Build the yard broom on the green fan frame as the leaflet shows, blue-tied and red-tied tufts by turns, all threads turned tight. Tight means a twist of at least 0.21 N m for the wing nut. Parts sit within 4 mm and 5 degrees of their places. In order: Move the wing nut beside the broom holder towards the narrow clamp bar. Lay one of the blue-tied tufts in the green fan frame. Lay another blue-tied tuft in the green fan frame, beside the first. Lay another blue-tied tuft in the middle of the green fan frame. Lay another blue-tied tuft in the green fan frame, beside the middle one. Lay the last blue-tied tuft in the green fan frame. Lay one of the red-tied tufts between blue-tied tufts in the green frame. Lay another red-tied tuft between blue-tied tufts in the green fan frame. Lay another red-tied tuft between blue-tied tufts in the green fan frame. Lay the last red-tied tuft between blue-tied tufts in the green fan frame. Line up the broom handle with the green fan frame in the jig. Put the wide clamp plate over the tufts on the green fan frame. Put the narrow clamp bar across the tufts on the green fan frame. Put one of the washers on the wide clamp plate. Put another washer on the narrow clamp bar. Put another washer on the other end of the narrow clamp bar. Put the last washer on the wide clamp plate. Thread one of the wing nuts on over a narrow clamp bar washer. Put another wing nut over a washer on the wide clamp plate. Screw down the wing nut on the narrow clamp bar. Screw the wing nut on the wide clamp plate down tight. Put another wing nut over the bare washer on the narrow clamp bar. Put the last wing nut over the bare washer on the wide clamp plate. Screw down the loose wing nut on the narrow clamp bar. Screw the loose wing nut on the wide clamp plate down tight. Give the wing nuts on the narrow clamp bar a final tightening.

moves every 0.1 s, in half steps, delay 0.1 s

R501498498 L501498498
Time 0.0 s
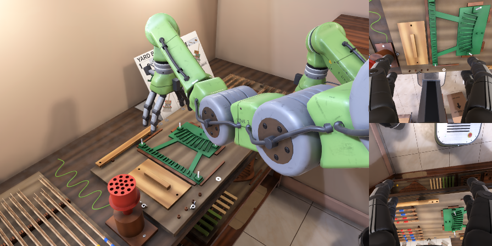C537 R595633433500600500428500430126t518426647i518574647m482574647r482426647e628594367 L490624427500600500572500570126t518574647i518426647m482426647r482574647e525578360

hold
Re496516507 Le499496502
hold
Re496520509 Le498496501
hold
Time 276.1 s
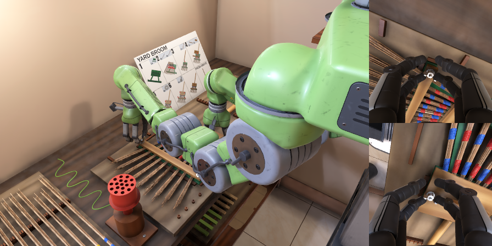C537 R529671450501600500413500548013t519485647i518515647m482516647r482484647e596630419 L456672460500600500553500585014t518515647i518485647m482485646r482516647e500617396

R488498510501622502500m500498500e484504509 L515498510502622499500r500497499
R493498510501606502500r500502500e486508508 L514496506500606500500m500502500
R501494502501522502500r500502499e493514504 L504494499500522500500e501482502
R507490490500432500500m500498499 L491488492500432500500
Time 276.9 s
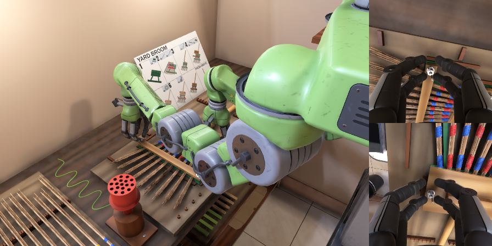C537 R530668449499600500403499525013t519485647i518515647m482514646r482486647e596633419 L456669458500600500530500596014t518515647i518485647m482485647r482514647e500616395

R519488501501378498500e510490497 L501488481500378500500r500501500
R520488505500380500500e510492497 L505488480500378500500
R516492506500380500500e506496498 L509490481500380500500e501510496
R515496510502378499500e502496499 L512494484499380498500e508512491
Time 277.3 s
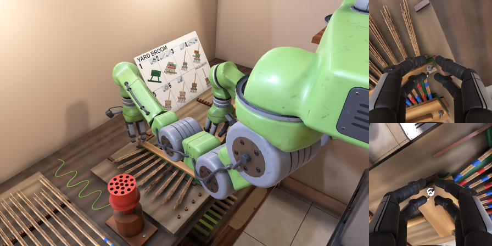C537 R533666450499600500420499440013t519485647i518515647m482515646r482485647e598632418 L457667455500600501444499583014t518515647i518485647m482485647r482515647e501621393

R512498513502378499500 L515498487499378498500
R508500514501378498500 L518502489498378499500
R503498516501378498500 L519498494498378501500
R501500516500378500500 L520500498500378500500
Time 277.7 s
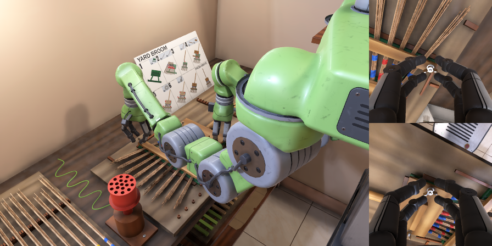C537 R535666453500600500486500401013t519485647i518515647m482515646r482485647e598632418 L459666453500600500402500519014t518515647i518485647m482485647r482515647e502624392

R496502516500378500500 L520504503499380498500
R494506514502386499500 L516508506499388498500
R496506507502428499500 L509504504500428500500
R499502502 L504500499500472500500
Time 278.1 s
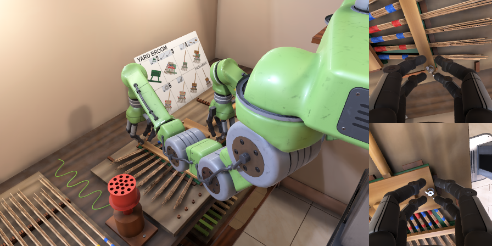C537 R534668457500600500566500425013t519485647i518515647m482515646r482485647e596633419 L463668454500600500422500438014t518515647i518485647m482485647r482515647e504629392

R501498498501496502500
R501498498
R501500498500500500500
hold
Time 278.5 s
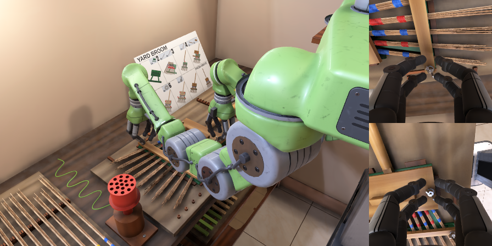C537 R534667457500600500567500426013t519485647i518515647m482515646r482485647e596633419 L463668453500600500423500436014t518515647i518485647m482485647r482515647e504629392

hold
R506512492500550500500 L494514495500550500500
R508524485500600500500 L488524493500600500500
R507518481500620500500 L483520492500620500500
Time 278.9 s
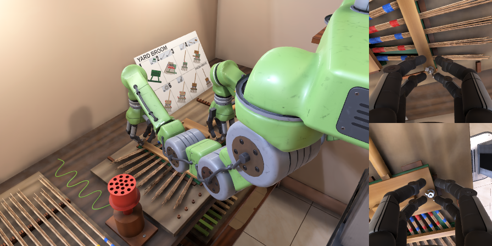C537 R535670456500600500538500407013t519485647i518515647m482515647r482485647e598633418 L462671453500600500406500467014t518515647i518485647m482485647r482516647e503629392

R503506480500622500500e514490492 L484506496502622501500
R499502482500622500500e507496496 L484502501501622502500e497492497
R494502481500620500500e501500498 L485500504500622500500r500498500e488486508
R493502483500622500500m500499500 L486500508500622500500r500498499
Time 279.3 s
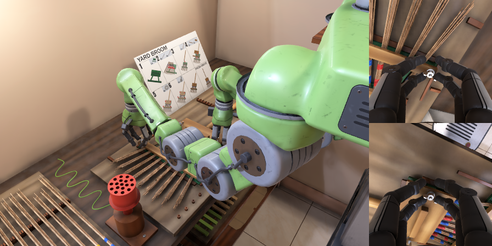C537 R535671452500600500451500413013t519485647i518515647m482516647r482485647e600631417 L458672453500600500415500553014t518515647i518485647m482485647r482517647e501626392

R490500486501622502500e494498502 L487498512501622502500
R486500487501622502500e489510505 L493498512501622502500r500498499
R483498492498622501500m500498500e483506507 L496498516500620500500e497484505
R482498497498622501500 L501498516500620500500
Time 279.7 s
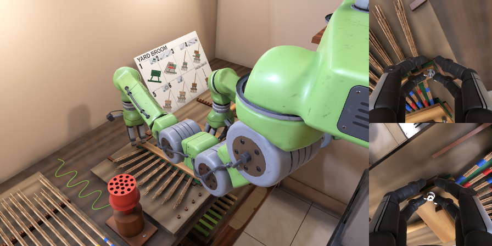C537 R531671449500600500401500484013t519485647i518515647m482516647r482484647e598631418 L456672457500600500488500599014t518515647i518485647m482485647r482516647e500621395

R484500501500622500500r500501499e483498507 L504498515502622499500m500501500r500497499
R487498504501622502500e483504507 L508498514502622499500
R486498508501622502500m500498499 L512498513501622502500
R489498512501622502500e484500509 L515498510501622502500r500496500
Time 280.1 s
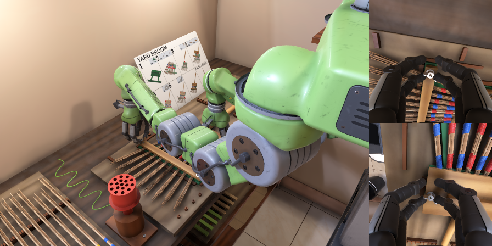C537 R528671450500600500419500558013t519485647i518515647m482516647r482484647e596631419 L457672460501600500562500579014t518515647i518485647m482485647r482516647e500618396

R493498510501606502500r500502500e484514509 L514498506502606499500
R500494500501522502500r500502500 L504494499502522499500e496484501
R507490490500432500500 L491490492500432500500r500497499
R512488484500386500500 L487486485500386500500
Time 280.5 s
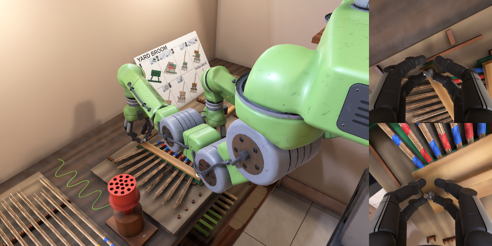C537 R527670451500600500440500580013t519485647i518515647m482514646r482486646e594632420 L458671461500600500583500556014t518515647i518485647m482485647r482513647e501615397

R516488485500378500500m500499500r500499500 L489486482500378500500r500501500
R518488491500380500500m500501500r500499500 L492486481500378500500r500502500
R520488496501380498500 L497488482500378500500
R519488501501378498500 L503488480500378500500r500502500
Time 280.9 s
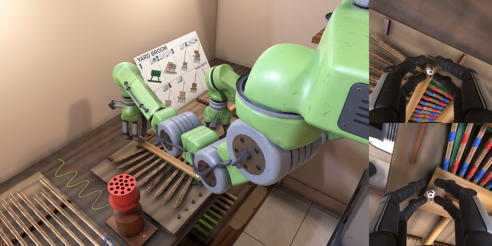C537 R531668449500600501400499503013t519485647i518515647m482514646r482485646e596633418 L456668458500600501507499600014t518515647i518485647m482485647r482514646e500618395

R518490503499378498500 L505488480500380500500
R517492508500378500500 L509492481500380500500
R515496510500378500500 L512494484499378498500
R512498513502378499500 L517498487499378498500
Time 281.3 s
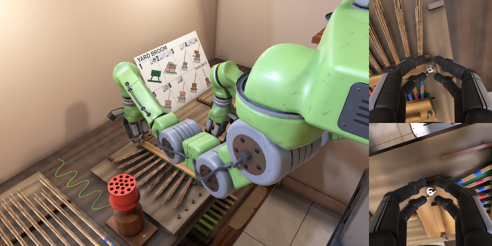C537 R534666451499600500435500424013t519485647i518515647m482515646r482485646e598632418 L457667454500600501427499568014t518515647i518485647m482485647r482515646e501623392

R508500514501378498500 L516498491498378499500
R504498515501380498500 L519500494498380499500
R501500516500380500500 L518500499500380500500
R496504516500378500500 L520504503500378500500
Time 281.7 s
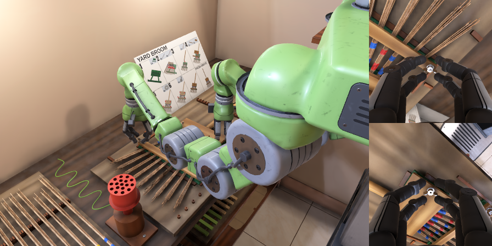C537 R535666455500600500519500402013t519485647i518515647m482515646r482485646e597632418 L461667453500600500401500486014t518515647i518485647m482485647r482515646e503627392

R494506514502386499500 L518506505499386498500
R496504507502428499500 L511504503500428500500
R499500502501472502500 L504502499500474500500
R501500498
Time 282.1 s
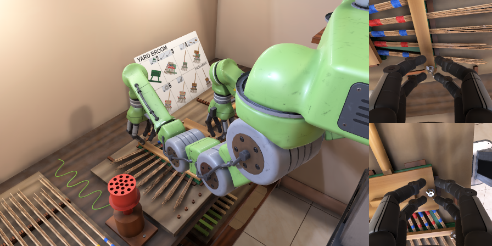C537 R534668457500600500567500426013t519485647i518515647m482515646r482485646e596633420 L463668454500600500423500436014t518515647i518485647m482485647r482515646e504629392

L501498498
R501500496500510500500 L501500498500508500500
R504512493500550500500 L494512495500550500500
R508524485500594500500 L487522491500596500500
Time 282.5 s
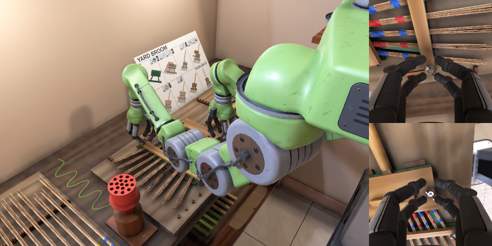C537 R534669456500600500556500417013t519485647i518515647m482515646r482485646e596633419 L463669454500600500415500448014t518515647i518485647m482485647r482515646e504629392

R507520481500618500500 L483518492500618500500
R503508480500622500500e514488492 L484506496502622499500e496496499
R498502480500622500500 L484500501502622499500r500499500
R494500481500622500500m500499500e502502499 L485500504500622500500
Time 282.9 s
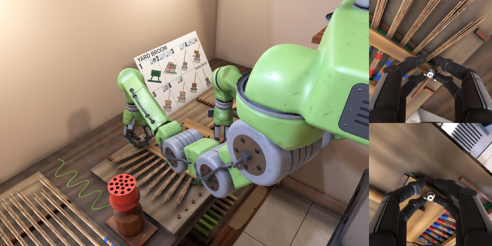C537 R535671452500600500472500404013t519485647i518515647m482516646r482484647e600631417 L459671453501600500406500533014t518515647i518485647m482485647r482516647e502628392

R493500483500622500500e494508502 L486500508501622502500r500498500e495488504
R490500486500622500500r500501500e492504502 L490498509501606502500
R486500489498622501500e489500505 L500494500500522500500m500499500r500497500
R485500492499622502500m500498500e487498506 L510490491500432500500
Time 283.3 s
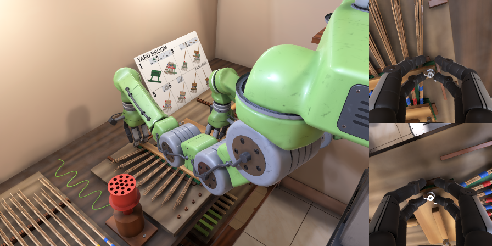C537 R532671450500600500407500462013t519485647i518515647m482516647r482485647e599631417 L457671455500600500441500581014t518515647i518485647m482485647r482516647e500625393

R484500494501622502500r500501500e485498506 L515488487500386500500e506514492
R483498499500622500500e483498507 L518486489500378500500m500501500r500499500e508510493
R485498504500622500500e481498508 L519486494500378500500m500501500r500501500e508508498
R486498508501622502500e483500507 L520488498500378500500e502504501
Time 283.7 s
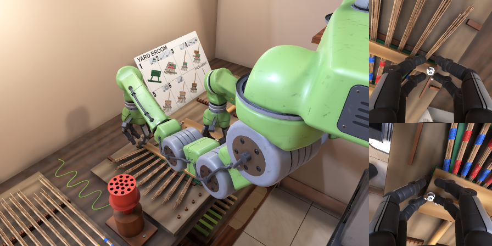C537 R529672450501600500413500549013t519485647i518515647m482516647r482485647e595631419 L460669453500600501400500508014t518515647i518485647m482485647r482514647e503628392

R489498512501622502500e486498508 L518486503500378500500e506504507
R493498510501604502500m500497500 L518488505499380498500
R500494500501522502500 L515492510499380498500
R507490490500432500500 L512494513500378500500
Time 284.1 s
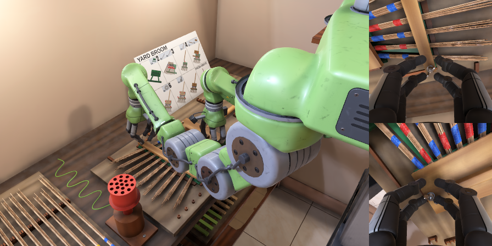C537 R527671452500600500460500592013t519485647i518515647m482516647r482485647e594630420 L463667454500600501424501435014t518515647i518485647m482485647r482515647e504629392

R513488486500388500500m500497499 L510496514500378500500
R515488487500378500500m500500499 L506498515499378498500
R518488491500378500500m500501500 L503498516499378498500
R519488494499380498500m500502500 L498498515500378500500
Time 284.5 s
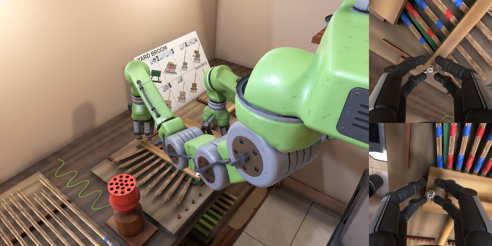C537 R530669449499600500403499525013t519485647i518515647m482513647r482485647e596632418 L465667458501600500514500401014t518515647i518485647m482485647r482515647e503629396

R519488501499380498500 L494502514501380502500
R518490503499378498500 L491506511501388502500
R517492508502378499500 L493504506502428499500
R515494510502378499500 L498500501502472499500
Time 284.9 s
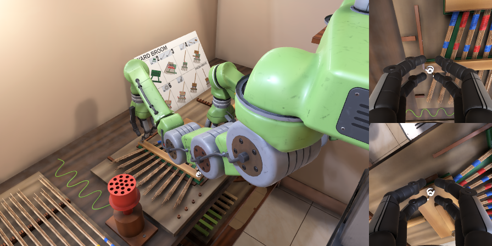C537 R533667450499600500420500440013t519485647i518515647m482515647r482485647e598632418 L463668461500600500578500437014t518515647i518485647m482485647r482515647e502627398

R512498513499380498500
R508500514499380498500
R504500515502378499500
R501500516502378499500
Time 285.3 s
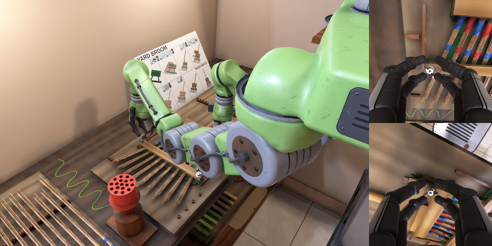C537 R535667454500600500496500400013t519485647i518515647m482515647r482485647e598632418 L463668461500600500579500439014t518515647i518485647m482485647r482515647e502627398

R496502516500378500500
R493506512500386500500
R496506507502428499500
R498502501502472501500
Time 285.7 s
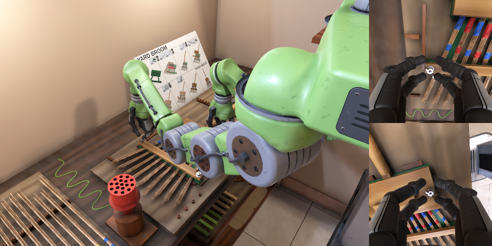C537 R534668457501600500566500425013t519485647i518515647m482515647r482485647e596633419 L463668461500600500579500439014t518515647i518485647m482485647r482515647e502627398

R501498498
R501498498500500500500 L501498496
hold
hold
